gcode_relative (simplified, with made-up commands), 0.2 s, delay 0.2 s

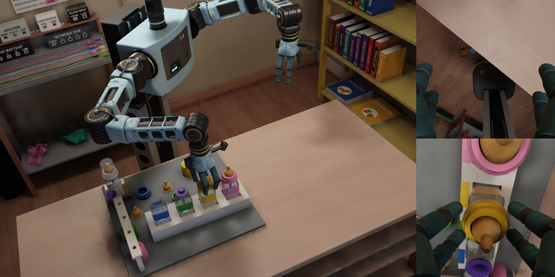R 448 -442 147, 0 -1 -100, 83 -56 1, 48, tips 19 -32 131, 19 32 131, -19 33 131, -19 -33 131. L 539 91 254, 0 0 -100, 0 -100 0, 112, tips 19 66 131, 19 -66 131, -19 -66 131, -19 66 131. Base. Camera 977 -1212 1107, -41 64 -64, 88 45 -11

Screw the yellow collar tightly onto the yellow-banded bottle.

T1 G91 G1 X0.5 Y0.1 Z-0.1 A0.0 B0.0 C4.2 S38.1
T1 M100 (thumb) 0.0 2.5 0.0
T1 M100 (index) 0.0 -2.7 0.5
T1 M100 (middle) 0.0 -2.4 0.0
T1 M100 (ring) 0.0 2.5 0.0
